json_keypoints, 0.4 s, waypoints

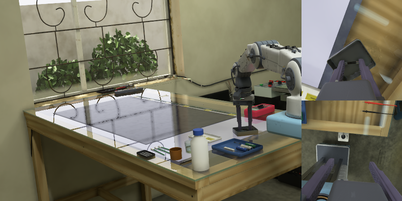R 534 -292 323, 0 0 -100, 0 -100 0, 80. L 810 -119 26, 0 0 -100, -86 -50 0, 31. Camera -411 1162 528, 81 -55 -20, -57 -82 -9
{"right": {"points": [534.4, -292.3, 442.7, 534.4, -242.3, 322.7, 534.4, -342.3, 322.7]}, "left": {"points": [809.7, -118.6, 146.5, 788.0, -131.9, 26.5, 832.2, -106.1, 26.5]}}

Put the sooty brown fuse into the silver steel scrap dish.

{"right": {"points": [534.2, -292.2, 442.9, 534.1, -242.2, 322.9, 534.1, -342.2, 322.9]}, "left": {"points": [809.2, -118.7, 137.1, 789.6, -130.9, 17.1, 829.7, -107.5, 17.1]}}
